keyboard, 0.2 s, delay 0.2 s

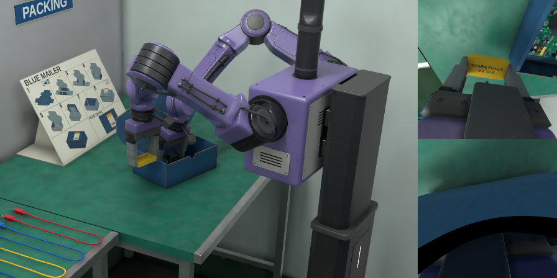R -95 900 1885, -17 97 17, 69 0 72, 93. L -159 807 1685, 1 100 -1, 69 0 72, 69. Base. Camera 929, 2 40 92, 100 -4 0

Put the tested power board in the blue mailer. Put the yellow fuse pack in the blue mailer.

R> d15 r23 w16 j1 L> d12 r1 w17 x2
